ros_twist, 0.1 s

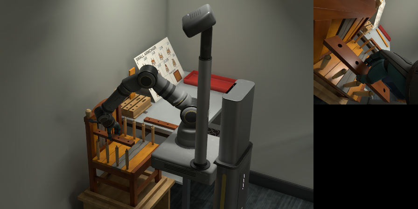R 473 40 405, 1 0 -100, -2 -100 0, 31, tips 13 16 105, 17 60 105, 3 60 106. Base. Camera -774 1883 1782, 42 -77 -47, -88 -48 0

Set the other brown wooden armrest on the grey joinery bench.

twist: {linear: {x: -0.055, y: -0.225, z: 0.014}, angular: {x: 0.00, y: 0.00, z: 0.00}}
gripper: {position: 0.016}
thumb: {thumb_x: 0.000, thumb_y: 0.000, thumb_z: 0.000}
index: {index_x: 0.000, index_y: 0.000, index_z: 0.000}
middle: {middle_x: 0.000, middle_y: 0.000, middle_z: 0.000}
cmd_vel: {linear: {x: 0.000, y: 0.000}, angular: {z: 0.00}}
